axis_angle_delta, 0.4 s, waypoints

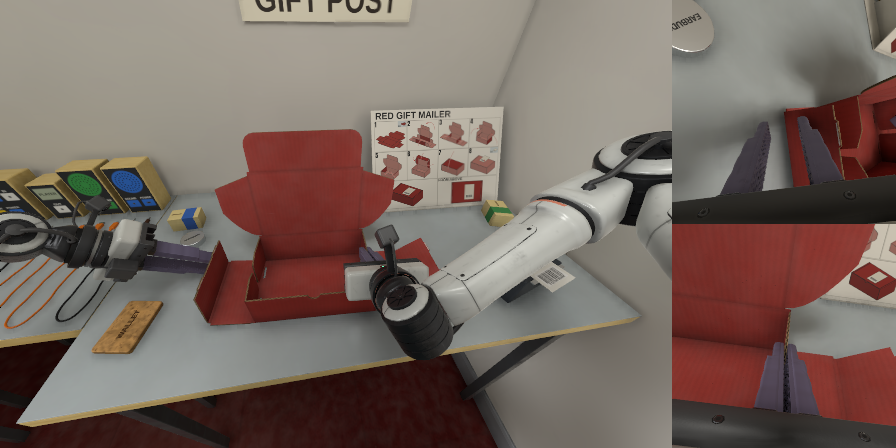R 483 -130 57, 86 -4 -51, -5 -100 0, 3. L 522 225 41, 30 -66 -69, -3 -72 69, 35. Base. Head -9 40. Camera 153 -12 434, 76 -11 -64, -15 -99 0

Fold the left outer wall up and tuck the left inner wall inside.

right position: -0.1 0.2 -0.7; rotation: -0.06 0.79 0.61 1.3; gripper: 0.3
left position: -0.3 -4.6 3.3; rotation: -0.59 -0.56 0.59 9.9; gripper: 5.9
base: 0.0 0.0 0.0
